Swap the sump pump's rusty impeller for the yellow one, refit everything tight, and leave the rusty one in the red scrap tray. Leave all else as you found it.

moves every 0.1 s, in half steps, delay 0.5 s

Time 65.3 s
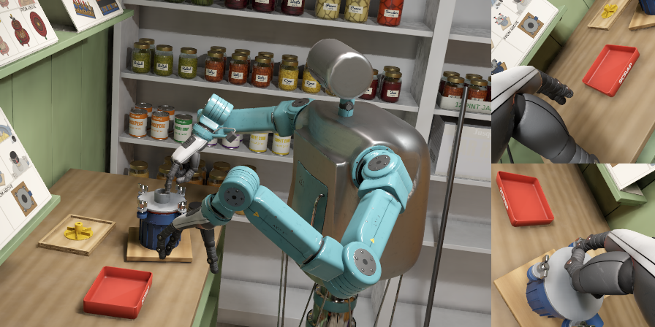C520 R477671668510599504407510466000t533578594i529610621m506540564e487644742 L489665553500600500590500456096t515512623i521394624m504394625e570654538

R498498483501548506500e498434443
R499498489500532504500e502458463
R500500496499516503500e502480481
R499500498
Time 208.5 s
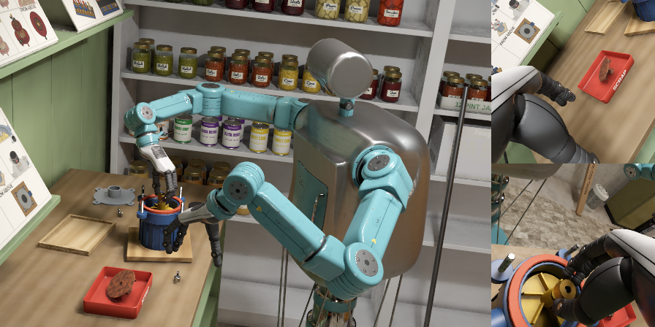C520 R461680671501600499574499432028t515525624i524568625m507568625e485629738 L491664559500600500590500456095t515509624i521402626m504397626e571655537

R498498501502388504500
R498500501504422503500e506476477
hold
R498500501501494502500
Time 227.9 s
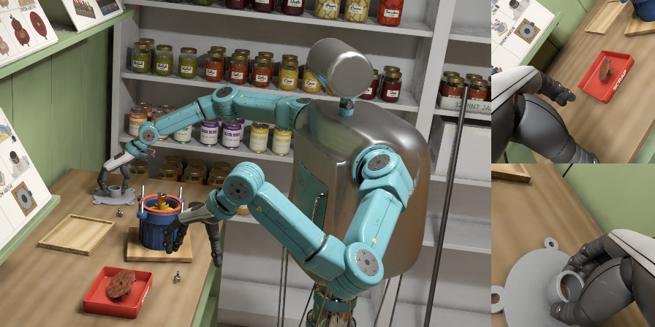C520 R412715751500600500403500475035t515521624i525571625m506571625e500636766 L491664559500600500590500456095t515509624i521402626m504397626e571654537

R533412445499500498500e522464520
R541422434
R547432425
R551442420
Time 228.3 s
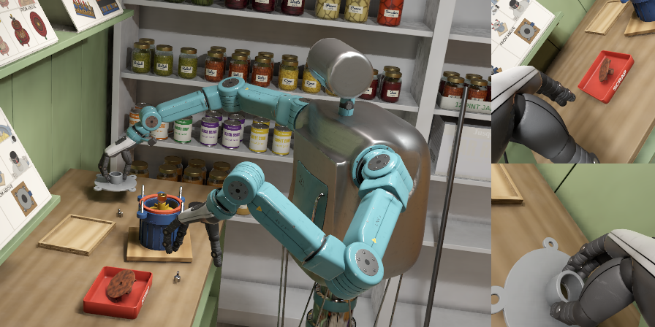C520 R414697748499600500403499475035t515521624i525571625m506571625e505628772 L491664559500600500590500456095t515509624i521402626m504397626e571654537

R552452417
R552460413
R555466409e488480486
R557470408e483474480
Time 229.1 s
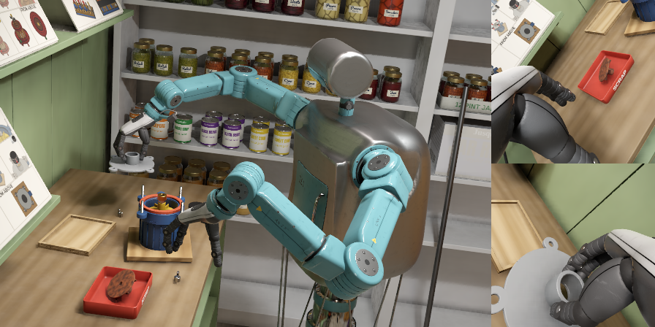C520 R433671716500600500403500476035t515521624i525571625m506571625e508619774 L491664559500600500590500456095t515509624i521402626m504397626e571654537

R558488407e464470442
R557494408e463472436
R554502412e463478431
R544520433e469490439
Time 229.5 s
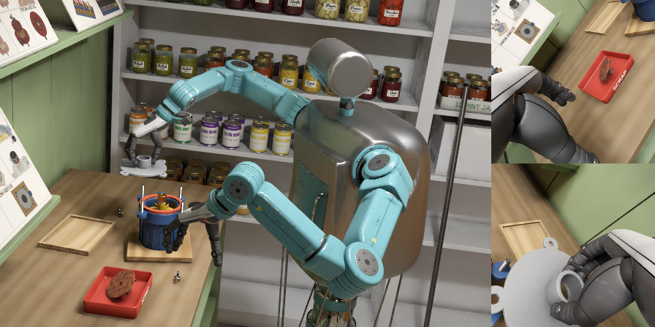C520 R445667696500600500403500476035t515521624i525571625m506571625e503614768 L491664560500600500590500456095t515509624i521402626m504397626e571654537

R529530456e478500457
R512524480
hold
hold
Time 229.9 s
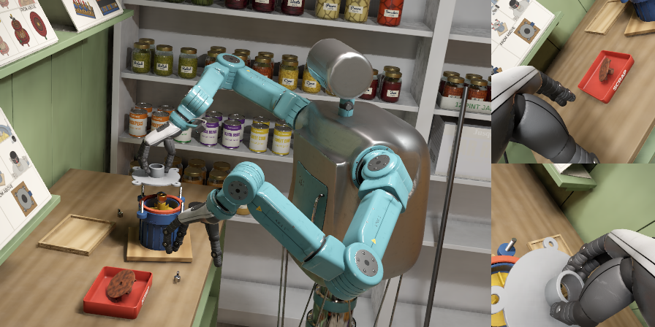C520 R457666677500600500403500476035t515521624i525571625m506571625e495608755 L491664559500600500590500456095t515509624i521402626m504397626e571655537

hold
hold
hold
R498498501500502500500
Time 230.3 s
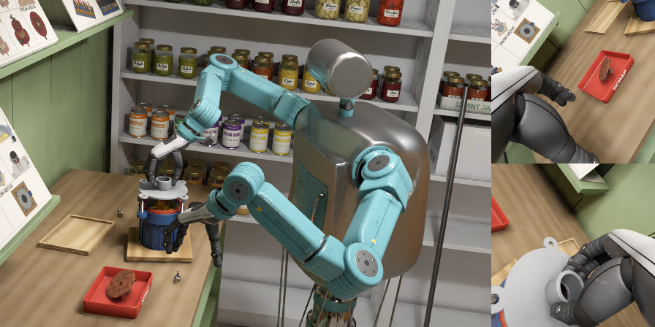C520 R461671671500600500403500476035t515521624i525571625m506571625e492608749 L491664559500600500590500456095t515509624i521402626m504397626e571655537

hold
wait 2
R500500500
R499504498
R501512497
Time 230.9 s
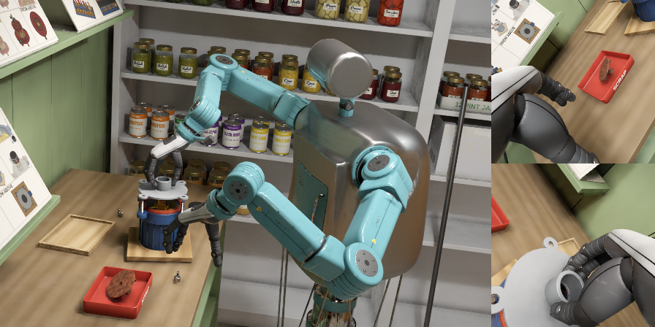C520 R460671671500600500403500476035t515521624i525571625m506571625e492608749 L491664559500600500590500456095t515509624i521402626m504397626e571655537

R502522499
R500526500
R501528502
R500524500
R500522500
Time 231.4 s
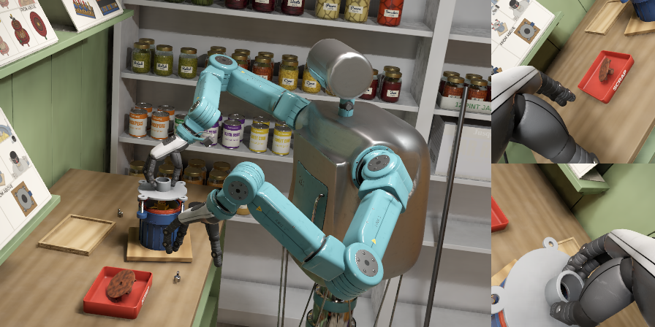C520 R460672671500600500403500476035t515521624i525571625m506571625e491609749 L491664559500600500590500456095t515509624i521402626m504397626e571655537

R500512500
hold
hold
R500500500t502525493i497487497m500489496
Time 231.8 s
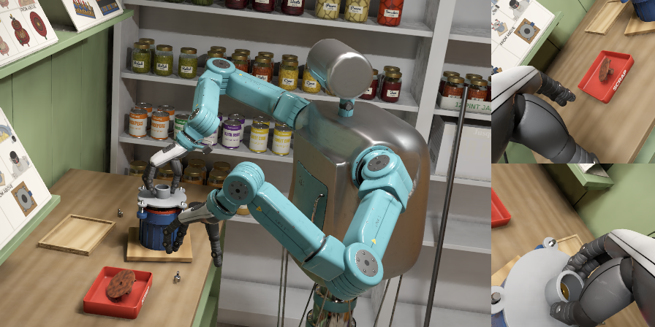C520 R461678671500600500403500476035t515521624i525571625m506571625e490612748 L491664559500600500590500456095t515509624i521402626m504397626e571655537

Rt501509499i499496499m500496499
R500498500500498500500t500499500i500501500m500501500
Rt500499500i501501500m500501500
R500500500500498500500t500499500i501502500m500502500
Rt500499500i500502500m500502500
R500500500500498500500t500495500i500505500m500506500
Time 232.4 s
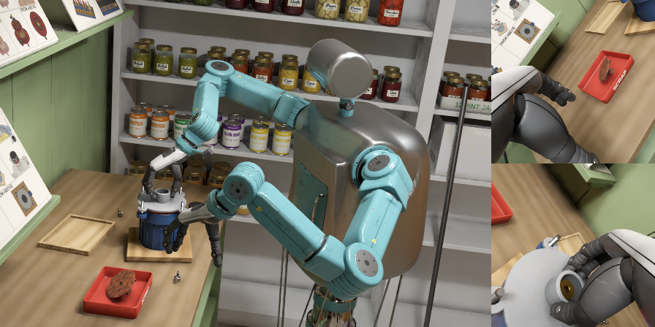C520 R460680671500600500403500476036t515520624i524571625m506571625e490613748 L491664559500600500590500456095t515509624i521402626m504397626e571655537

Rt500492500i499508500m500508500
R500496500t500494500
R500488500t500498500
R500470500e505482502
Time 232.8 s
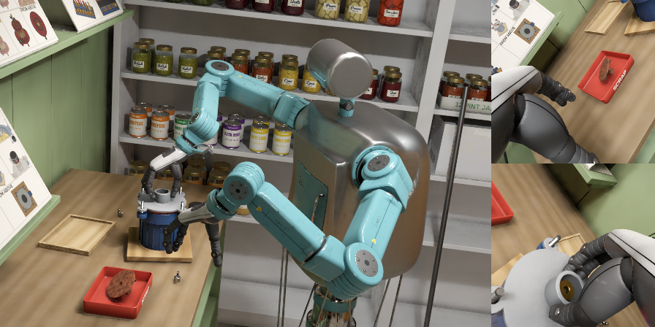C520 R460680671500600500403500475041t515518625i525573626m506573625e490613748 L491664559500600500590500456095t515509624i521402626m504397626e571655537

R503456496m501500500e507472501
R513458473500504500500e496472471
R526472444500510500500e483474437
R533490420502514499500e475478407
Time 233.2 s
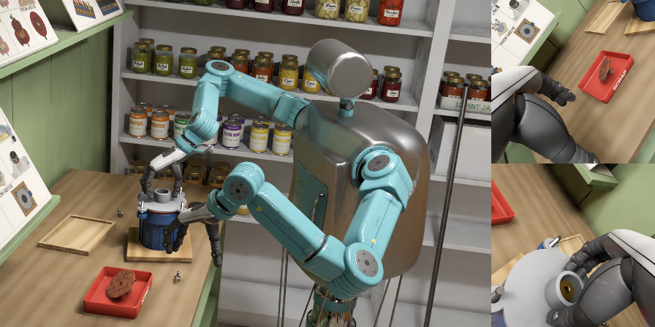C520 R460679671500600500403500474055t515511625i524581626m506581625e490613749 L491664559500600500590500456095t515509624i521402626m504397626e571655537

R540506410502514499500e476488391
R541524412500514500500e481498388
R540538415498516501500
R536550421498516501500
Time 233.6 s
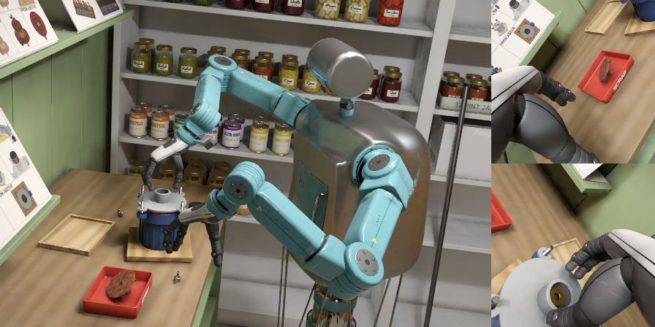C520 R462672667500600500403500476055t515512625i524581625m507581625e489607743 L491664560500600500590500456095t515509624i521402626m504397626e571655537

R534562429500514500500
R526574440500514500500
R522584451500514500500e508550418
R519590461500514500500
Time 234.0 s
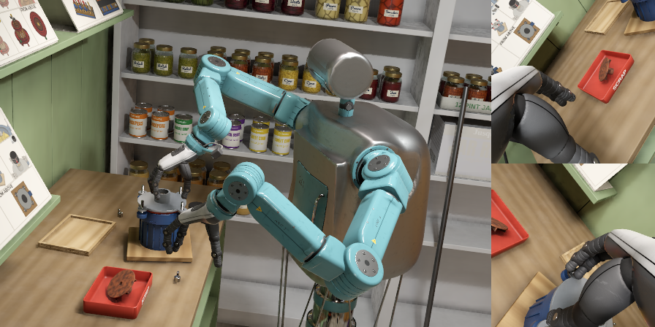C520 R469673651500600500401500485055t515512625i524581625m507581625e486606725 L491665559500600500590500456095t515509624i521402626m504397626e571655537

R515590468498514501500
R510578479498512501500
R505560488498508501500
R502532495498504501500
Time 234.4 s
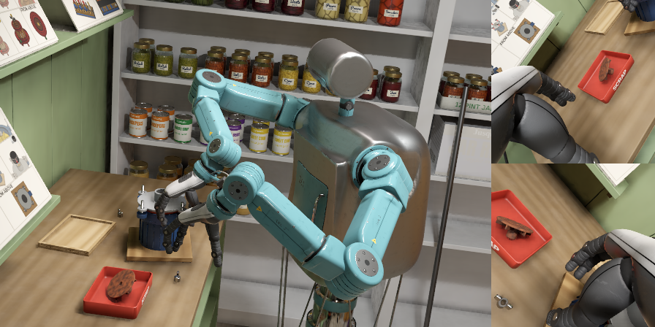C520 R476688634500600500400500498055t515512625i524581625m507581625e485616700 L491664559500600500590500456095t515509624i521402626m504397626e571654537

R502510499500502500500
R500500500
hold
R500502500t500503500i500497500m500497500
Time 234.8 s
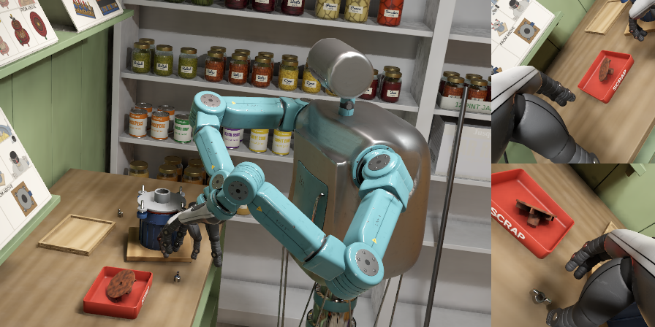C520 R479706628500600500400500508054t515512625i524581625m507581625e487628690 L491664559500600500590500456095t515509624i521402626m504397626e571654537

R498508501500498500500t500508500i500492500m500491500
R497514499t500512500i500488500m500488500e501502497
R497516499500498500500t500512500i500488500m500489500
R497518499500496500500t500504500i500494500m500494500
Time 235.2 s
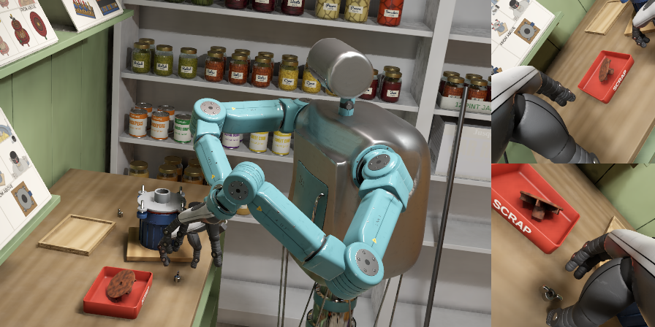C520 R479708628500600500400500509054t515512625i524581625m507581625e487629690 L491664559500600500590500456095t515509624i521402626m504397626e571654537

R498524501t500504500i500496500m500497500e499524503
R498528501t500503499i499497499m500497499e499536507
R500528500t501512497i499493498m499494498e501534506
R500526500t500503500i500499500m500499500
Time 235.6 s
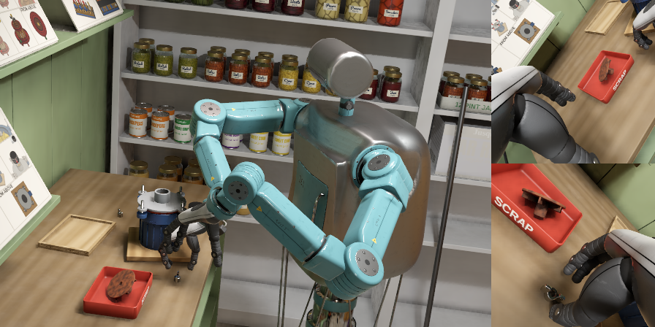C520 R479711628500600500400500508033t515522625i524570626m507570626e487630689 L491664559500600500590500456095t515509624i521402626m504397626e571655537

R500516500t500499501i500502501m500502501
hold
hold
Rt500499500
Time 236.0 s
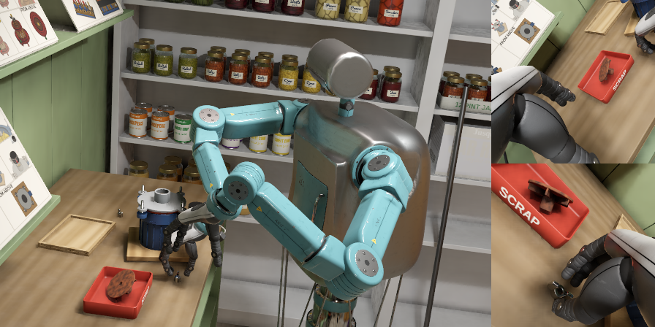C520 R478716628500600500400500507022t515528624i523565625m507565625e487636690 L491664559500600500590500456095t515509624i521402626m504397626e571654537

Rt500504500i500497500m500497500
Rt500506500i500494500m500494500
Rt500506500
Rt500506500i500494500m500494500
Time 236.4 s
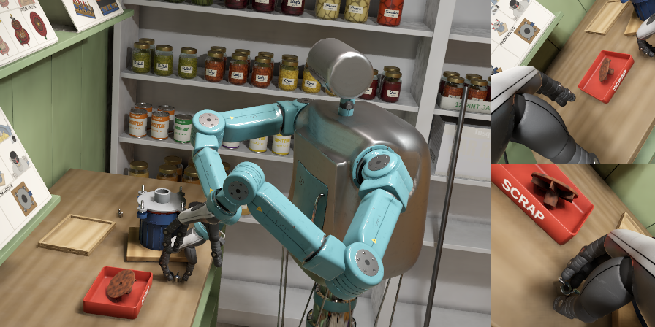C520 R478718628500600500400500507024t515527625i523567626m507567626e488638690 L491664559500600500590500456095t515509624i521402626m504397626e571654537

Rt500505500i500494500m500494500
Rt500501500i500499500m500494500
Rt500504499i500497499m500499499
R502502499t501508497i499496498m500498498
Rt501510497
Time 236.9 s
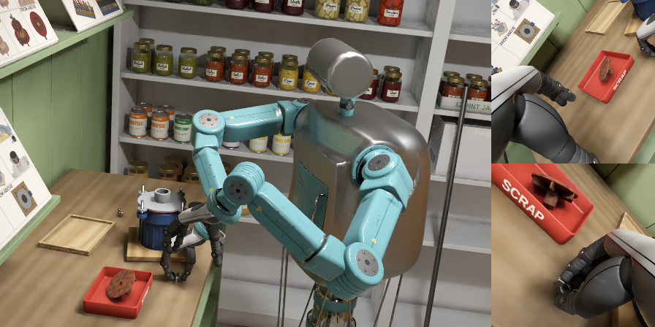C520 R478718628500600500400500507013t515533625i524561626m507561626e488638690 L491664559500600500590500456095t515509624i521402626m504397626e571654537

hold
Rt501507498
Ri499495499
hold
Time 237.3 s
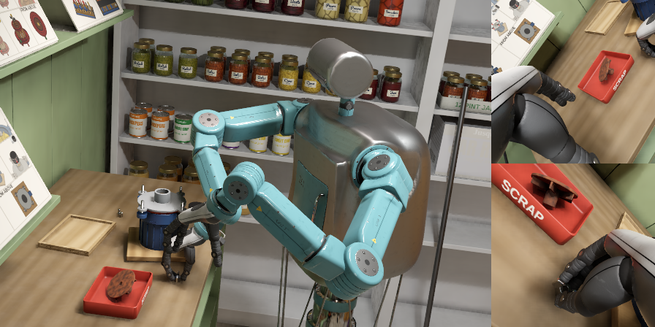C520 R478718628500600500400500507010t515534625i524559626m507559626e488638690 L491664559500600500590500456095t515509624i521402626m504397626e571654537

hold
hold
hold
R500494500
R498484501500496500500
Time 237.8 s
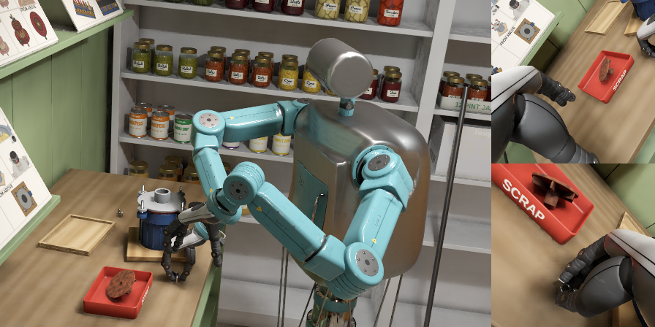C520 R478718628500600500400500507010t515535625i524560626m507559625e488638690 L491664559500600500590500456095t515509624i521402626m504397626e571654537

R498456501500488500500
R499426503500476500500
R498402510500466500500e482424548
R497392517500460500500e484414562
R498392530500456500500t501509498i499494498m499497499e489416580
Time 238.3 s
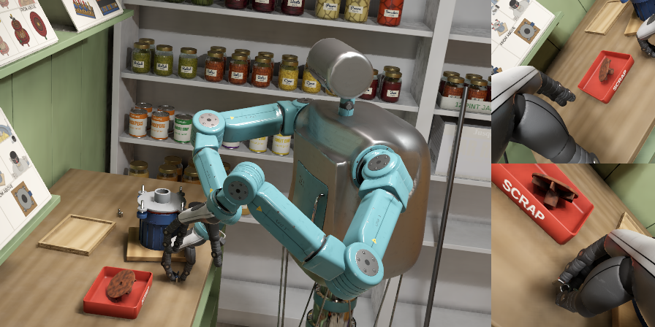C520 R478717628500600500400500506010t515534625i524560626m507559625e487637690 L491664559500600500590500456095t515509624i521402626m504397626e571654537

R497394542500456500500t501510497m499496498
R496406558500456500500
R493416571502456499500t502510497
R491434588502456499500
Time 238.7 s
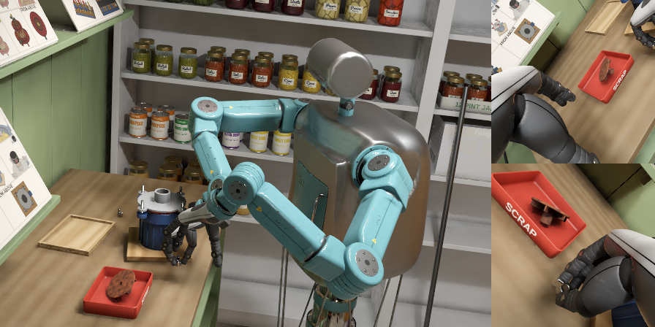C520 R478701629500600500401500487010t515535625i524560626m507559625e484623700 L491664559500600501590500456095t515509624i521402626m504397626e571655537

R491454597500458500500e531484646
R491486583499464498500
R494510559501474497500
R496514531502486499500
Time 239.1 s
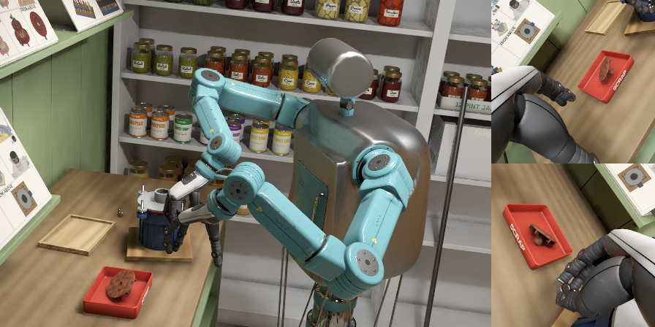C520 R478680639499600500410499456009t515535624i524559626m506558625e484609723 L491664559500600501590500456095t515509624i521402626m504397626e571654537

R498506510
hold
hold
R498502501
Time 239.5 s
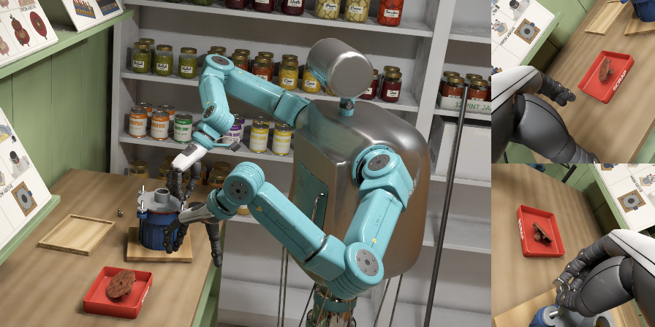C520 R476672657500600499427499432009t515535625i524560626m506558625e491610748 L491664560500600501590500456095t515509624i521402626m504397626e571655537

R497506504
R499512503
R500518500
R500520500
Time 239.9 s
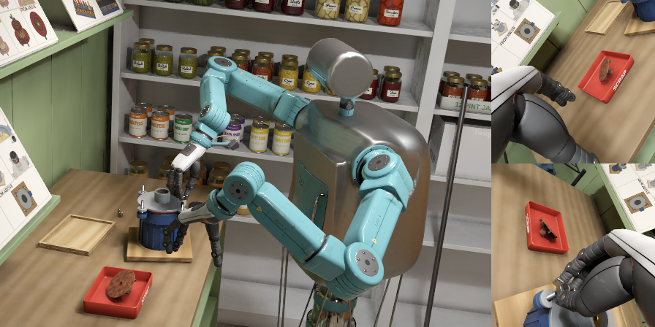C520 R476674659499600500429499429009t515535625i524560626m506558625e491610749 L491664559500600501590500456095t515509624i521402626m504397626e571654537

R500520500
R500518500
R500516500t501510497i499493497m500498499
hold
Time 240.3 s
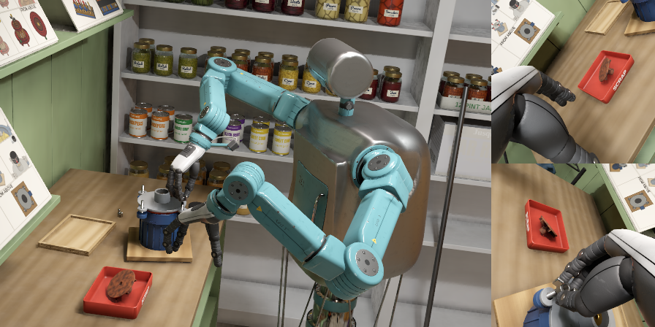C520 R476675660500600500429500429009t515535625i524560626m506558625e491612749 L491664559500600500590500456095t515509624i521402626m504397626e571654537

R500504500
hold
hold
Rt501507498i499495499
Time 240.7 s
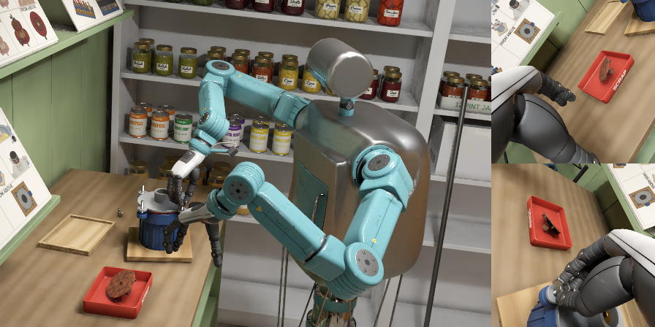C520 R476680660500600500429500429009t515535625i524560626m506558625e490614749 L491664559500600500590500456095t515509624i521402626m504397626e571654537

Rt500502500i500498500m500499500
R500500500500498500500t500499500i500501500m500501500
Rt500499500m500502500
R500500500500498500500t500498500i500502500m500502500
Rt500498500i500503500m500503500
R500494500500498500500t500494500i500506500m500506500
R500488500t500489499i500510499m500511500
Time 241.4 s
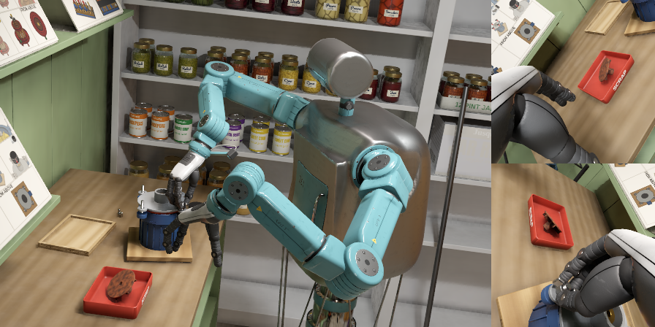C520 R476680660500600500429499429010t515534625i525560626m506558625e490614749 L491664559500600500590500456095t515509624i521402626m504397626e571654537

R500470500
R497454504t500494500i499505500e511472508
R486448525e523472531
R473454552
